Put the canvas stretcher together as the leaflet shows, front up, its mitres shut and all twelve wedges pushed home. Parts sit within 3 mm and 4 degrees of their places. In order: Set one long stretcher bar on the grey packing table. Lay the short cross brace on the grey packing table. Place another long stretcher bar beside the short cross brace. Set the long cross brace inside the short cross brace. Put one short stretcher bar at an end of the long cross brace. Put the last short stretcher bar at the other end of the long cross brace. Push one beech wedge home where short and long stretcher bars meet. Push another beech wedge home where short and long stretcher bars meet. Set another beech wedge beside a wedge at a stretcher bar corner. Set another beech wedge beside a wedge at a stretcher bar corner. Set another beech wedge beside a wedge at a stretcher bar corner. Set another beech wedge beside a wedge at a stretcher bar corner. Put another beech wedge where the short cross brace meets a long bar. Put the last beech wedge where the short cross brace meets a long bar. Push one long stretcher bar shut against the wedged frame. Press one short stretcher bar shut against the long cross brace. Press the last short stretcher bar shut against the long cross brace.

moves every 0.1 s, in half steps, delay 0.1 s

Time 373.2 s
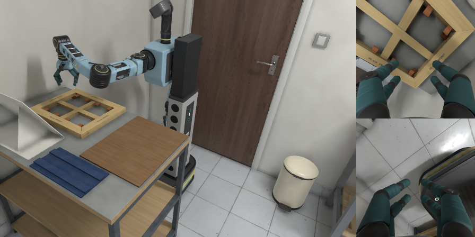C533 R503821709500600500543500409020t519482631i519518631m481518631r481482631e513692726 L360662575498600500400498501065t519540631i519459631m481460631r481540631e419632529

L602446467498580496500
L596454470500576496500e566494471
L571470478500556498500e551492479
Le529490489
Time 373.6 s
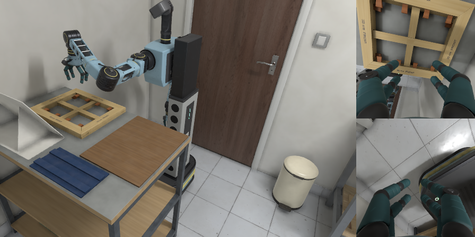C533 R503821709500600500543500409020t519482631i519518631m481518631r481482631e513692726 L376654570499600500410499543065t519540631i519459631m481460631r481540631e429632524

L517494496
hold
hold
hold
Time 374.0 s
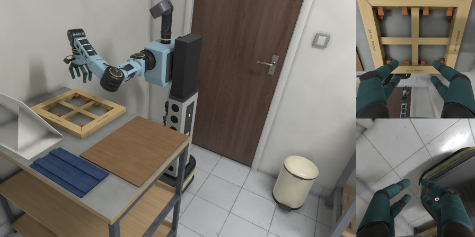C533 R503821709500600500543500409020t519482631i519518631m481518631r481482631e513692726 L379652569499600500414499551065t519540631i519459631m481460631r481540631e430631524

hold
hold
hold
L502498500
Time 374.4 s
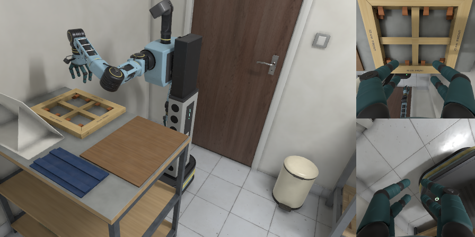C533 R503821709500600500543500409020t519482631i519518631m481518631r481482631e513692726 L379652569500600500414500551065t519540631i519459631m481460631r481540631e430631524

hold
hold
hold
hold
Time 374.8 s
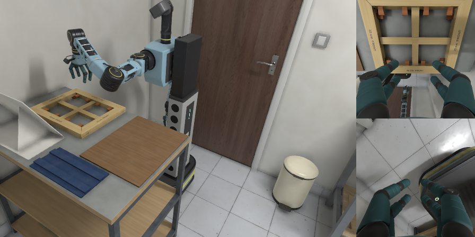C533 R503821709500600500543500409020t519482631i519518631m481518631r481482631e513692726 L379652569500600500414500551065t519540631i519459631m481460631r481540631e430631524

done
